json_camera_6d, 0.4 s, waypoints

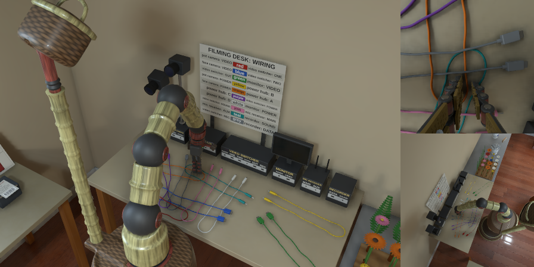R -10 174 1999, 1 78 63, 30 -60 74, 17. Base. Camera 2271, -1 -78 -63
{"arm": {"position": [-0.010, 0.174, 1.999], "rotation": [-0.955, -0.178, 0.239, 0.298, -0.604, 0.739], "gripper": 0.017}, "base": [0.000, 0.000, 0.000]}

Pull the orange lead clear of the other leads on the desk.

{"arm": {"position": [-0.012, 0.173, 1.994], "rotation": [-0.955, -0.180, 0.237, 0.297, -0.600, 0.743], "gripper": 0.017}, "base": [0.000, 0.000, 0.000]}
